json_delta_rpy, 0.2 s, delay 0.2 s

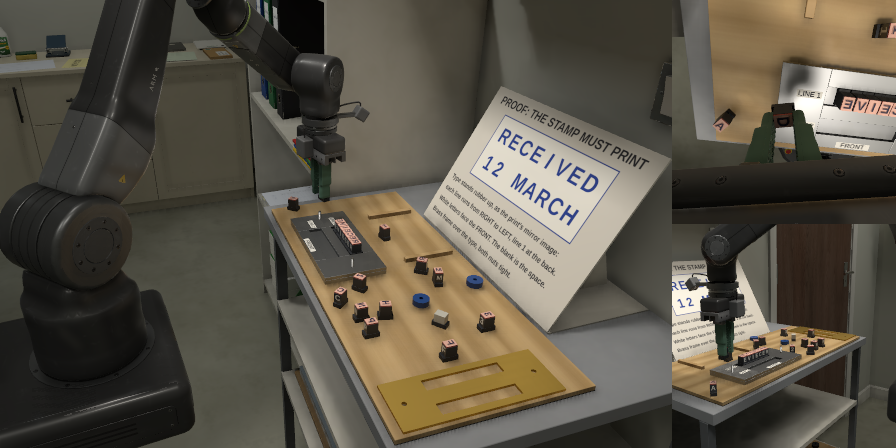R 511 248 83, 0 0 -100, 12 -99 0, 17. Base. Camera 108 -727 554, 36 81 -46, 91 -41 0

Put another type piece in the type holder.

{"arm": {"position": {"x": 1.2, "y": -10.6, "z": -0.1}, "rotation": {"roll": -0.1, "pitch": 0.0, "yaw": -22.0}, "grip": 0.11}}
